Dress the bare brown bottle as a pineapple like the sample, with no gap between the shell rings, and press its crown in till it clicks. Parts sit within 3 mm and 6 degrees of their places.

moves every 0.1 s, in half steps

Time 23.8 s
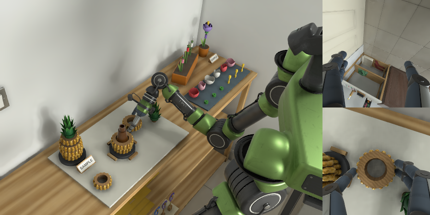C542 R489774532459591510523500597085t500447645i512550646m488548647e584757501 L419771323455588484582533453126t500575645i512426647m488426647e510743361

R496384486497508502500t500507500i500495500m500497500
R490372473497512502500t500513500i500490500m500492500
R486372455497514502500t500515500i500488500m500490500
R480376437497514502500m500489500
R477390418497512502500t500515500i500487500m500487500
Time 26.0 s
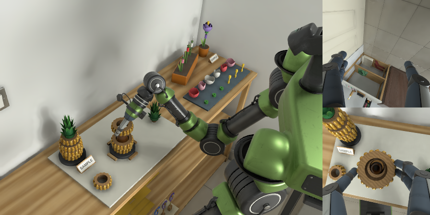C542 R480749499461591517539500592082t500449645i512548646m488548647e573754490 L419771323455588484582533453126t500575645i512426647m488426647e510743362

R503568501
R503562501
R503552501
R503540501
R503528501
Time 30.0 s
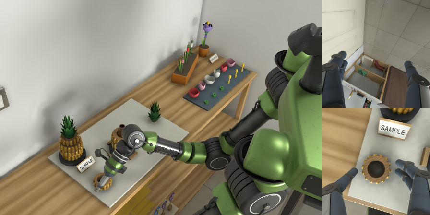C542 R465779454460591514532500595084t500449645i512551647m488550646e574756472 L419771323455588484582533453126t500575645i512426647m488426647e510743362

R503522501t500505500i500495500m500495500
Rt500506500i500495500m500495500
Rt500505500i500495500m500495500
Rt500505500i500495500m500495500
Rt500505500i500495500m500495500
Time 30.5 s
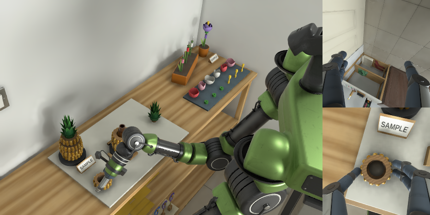C542 R465781454460591514532500595070t500457645i512544647m488544646e575756472 L419771323455588484582533453126t500575645i512426647m488426647e510743362

Rt500505500i500495500m500495500
Rt500505500i500495500m500495500
R503494501t500502500i500499500m500498500
R504478502t500507500i500495500m500495500
R504456507t500513498i500491499m500491499
R511428521500502500500t500514498i500489499m500489499
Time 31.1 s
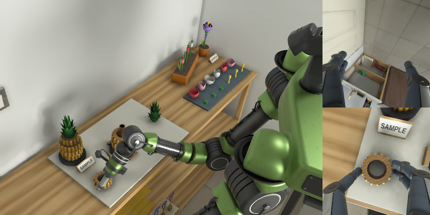C542 R465778454460591514532500595065t500459645i512542647m488542646e574756472 L419771323455588484582533453126t500575645i512426647m488426647e510743362

R519406538500506500500t500514498i500488499m500488499
R529392562500512500500
R537388578502516499500
R542388591502518499500
R545392597502518499500
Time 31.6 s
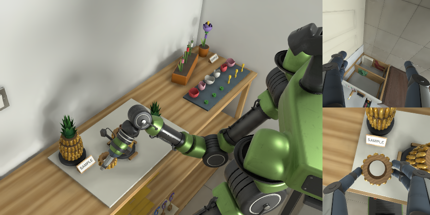C542 R469761464461591516537500593064t500460645i512542647m488541646e572754475 L419771323455588484582533453126t500575645i512426647m488426647e510743362

R547398603502520499500
R545408611500520500500
R541430620500520500500
R539454624500518500500
R530478613500516500500
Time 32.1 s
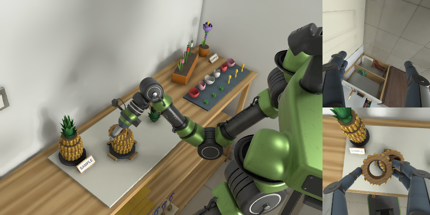C542 R478743487463591521550500587064t500460645i512542647m488541646e569752483 L419771323455588484582533453126t500575645i512426647m488426647e510743362

R522494592500512500500
R513502560500508500500
hold
hold
hold
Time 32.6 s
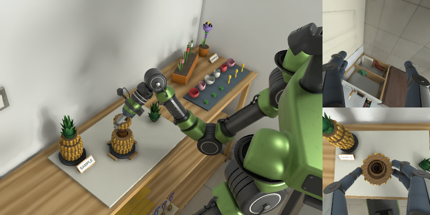C542 R480743499465591523555500584064t500460645i512542647m488541646e570753488 L419771323455588484582533453126t500575645i512426647m488426647e510743362

hold
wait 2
R502514499
R501532497
R502548496
R503554498
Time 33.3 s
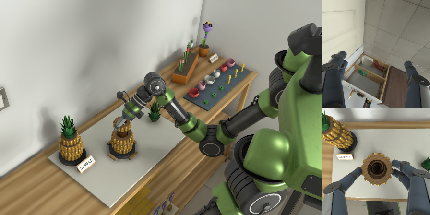C542 R480747499465591523555500584064t500460645i512542647m488541646e572754488 L419771323455588484582533453126t500575645i512426647m488426647e510743362

R504552500
R503546501
R503538501
R503528501
hold
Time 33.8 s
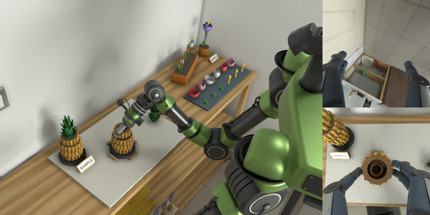C542 R480756499465591523555500584064t500460645i512542647m488541646e577757486 L419771323455588484582533453126t500575645i512426647m488426647e510743362

hold
hold
hold
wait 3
Rt500507500i500494500m500494500
R503496501t500501500i500500501m500499500
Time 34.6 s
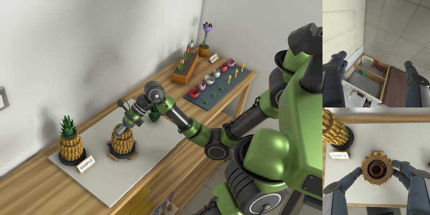C542 R480756499465591523555500584065t500460645i512542647m488542647e577757486 L419771323455588484582533453126t500575645i512426647m488426647e510743362

Rt500499500i500502500m500502500
R504490500t500497500i500503500m500503500
R516472499t500496500i500504500m500504500
R533454501500502504500t500492500i500506500m500506500
R563446518502504508500i500503500m500504500
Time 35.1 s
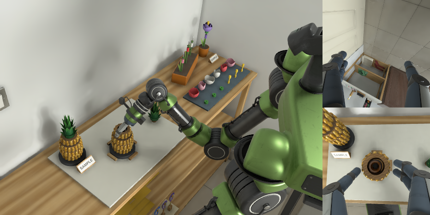C542 R483752499464590524555500584077t500454645i512548647m488547647e577757486 L419771323455588484582533453126t500575645i512426647m488426647e510743362

R591454540505504511500t500496500m500502500
R606472566506506510500
R611490584506506510500
R606506596507506507500
R603516603507508507500
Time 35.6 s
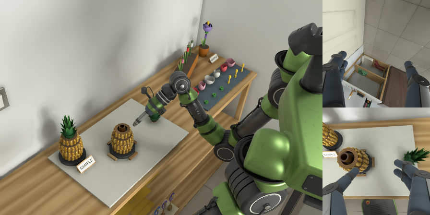C542 R502748513459587528558501582080t500451645i512548647m488548647e589762489 L419771324455588484582533453126t500575645i512426647m488426647e510743362

R598524606507508507500
R595528608507506507500
R586534609507506507500
R573540607509506506500
R549548592
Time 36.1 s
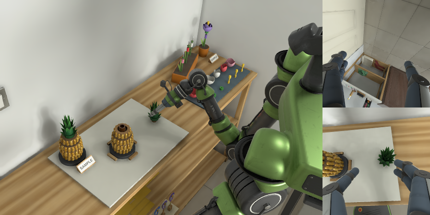C542 R518754534456583534561500579080t500451645i512548647m488548647e604766490 L419771323455588484582533453126t500575645i512426647m488426647e510743362

R527550570
R510536543
R505522523501502502500
hold
hold
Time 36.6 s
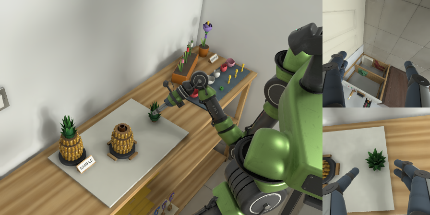C542 R520760541455582536562500578080t500451645i512548647m488548647e607766489 L419771323455588484582533453126t500575645i512426647m488426647e510743362

hold
hold
hold
R491518508t500505500i500496499m500495500
R483538518
R475552525t500505500i500496500m500495500
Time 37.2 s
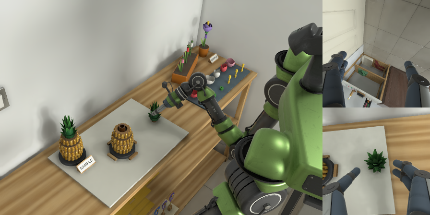C542 R519762542455582536562500578074t500454645i512546646m488545647e608767489 L419771323455588484582533453126t500575645i512426647m488426647e510743362

R475552525t500505500i500495500m500495500
R479542520t500505500i500495500m500495500
R485532514t500505500i500495500m500495500
Rt500505500i500495500m500495500
Rt500505500i500495500m500495500
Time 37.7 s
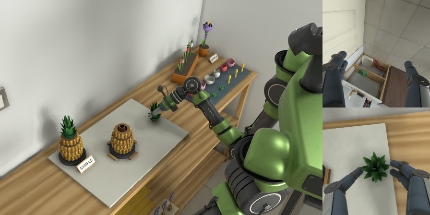C542 R515770545455582536562500578061t500461645i512540646m488539647e607766489 L419771323455588484582533453126t500575645i512426647m488426647e510743362

R499502503t500505500i500495500m500495500
Rt500505500i500495500m500495500
Rt500505500i500495500m500495500
Rt500505500i500495500m500495500
Rt500505500i500495500m500495500
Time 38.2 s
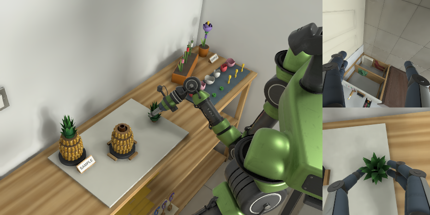C542 R514771546455582536562500578046t500469646i512532647m488531647e607766489 L419771323455588484582533453126t500575645i512426647m488426647e510743362

Rt500505500i500495500m500495500
Rt500505500i500495500m500495500
Rt500505500i500495500m500495500
Rt500501500i500495500m500495500
Ri500500499m500495500
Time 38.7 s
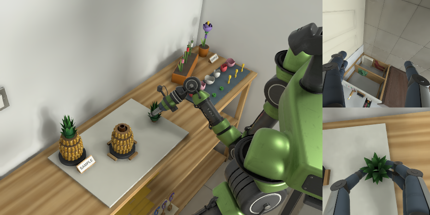C542 R514771546455582536562500578036t500473646i512528647m488525647e607766489 L419771323455588484582533453126t500575645i512426647m488426647e510743362

Rt500499500m500495500
Ri500501500m500495500
Rt500504499i500497500m500498499
R503496501t500509498i500494500m500496499
R503482501t500508498i500495499
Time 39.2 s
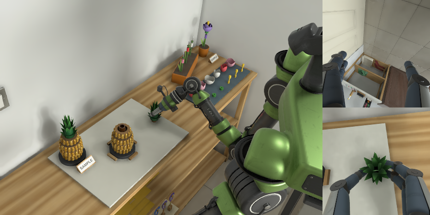C542 R515771546455582536562500578033t500474645i512527647m488522647e607766489 L419771323455588484582533453126t500575645i512426647m488426647e510743362

R502462499t500507498i500495499m500496498
R495434491500498500500t500507498i500495499m500494498
R486414478t500508498i500494499m500492498
R468408456500494500500i500494498m500492498
R452412433500492500500
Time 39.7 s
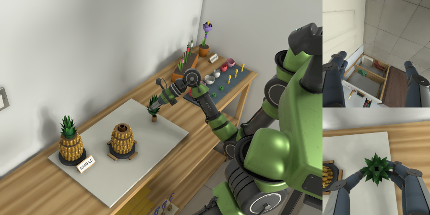C542 R512758542455582535561500579032t500475645i512526646m488522647e602765493 L419771324455588484582533453126t500575645i512426647m488426647e510743362

R439422413500490500500
R430430402500488500500
R428436399500488500500
R427438397500488500500
R428440394498488501500
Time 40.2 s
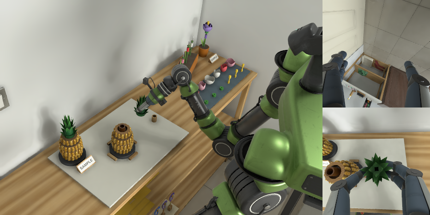C542 R497744523453582532555499584032t500475645i512526646m488522647e589761494 L419771323455588484582533453126t500575645i512426647m488426647e510743362

R428444394499488503500
R429454396499488503500
R432466401500490500500
R440478415500490500500
R452488431
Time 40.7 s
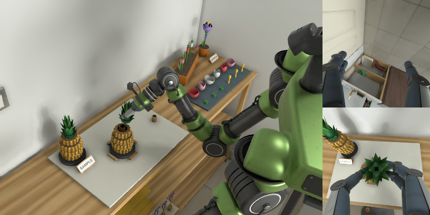C542 R484737504450582529549499587032t500475645i512526646m488522647e576756489 L419771323455588484582533453126t500575645i512426647m488426647e510743362

R471494457
hold
R498498492498498501500
hold
hold
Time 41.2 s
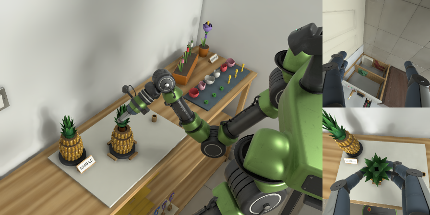C542 R481737499450582527547500588032t500475645i512526646m488522647e574755487 L419771323455588484582533453126t500575645i512426647m488426647e510743362

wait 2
R503502501499500498500
R500506500499500491500
R498508501497500483500
R498510501497500483500
R500512500
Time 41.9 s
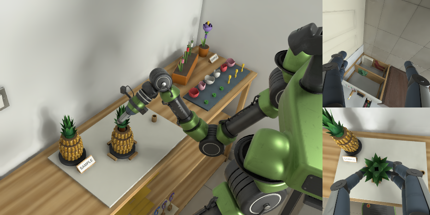C542 R480738499455585526547498588032t500475645i512526646m488522647e571753488 L419771323455588484582533453126t500575645i512426647m488426647e510743362

R503514501
R504514500
R503516501
R503516501
R503516501
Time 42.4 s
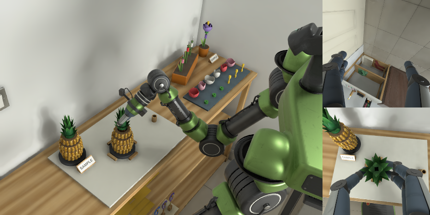C542 R480741499457587526547497588032t500475645i512526646m488522647e572754488 L419771323455588484582533453126t500575645i512426647m488426647e510743362

R503514501
R503512501
R503510501
R503508501
Rt500508498i500493499m500491497
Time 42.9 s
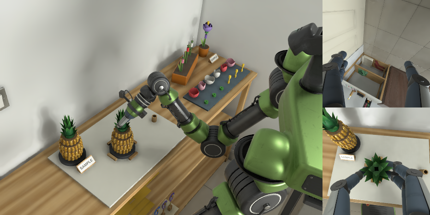C542 R480743499457586526547497588032t500475645i512526646m488522646e573755487 L419771323455588484582533453126t500575645i512426647m488426647e510743362

Rt500510497m500490497
Rt500511497i500491498m500490497
Ri500492498
Rt500510497
hold
R503506501t500519493i500485495m500484494
R503512501t500530486i500475491m500475490
R503516501t500532485i500474490m500473489
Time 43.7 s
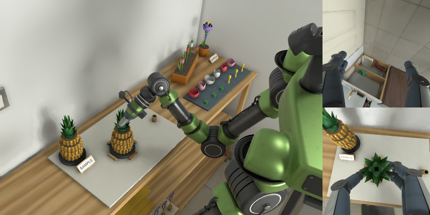C542 R480744499457586526547497588027t500478644i512525646m488520645e574755487 L419771323455588484582533453126t500575645i512426647m488426647e510743362

R503520501t500531485i500473490
R504524502i500473489
R504530502i500472489
R502532503t500530484i500473490
R502534503
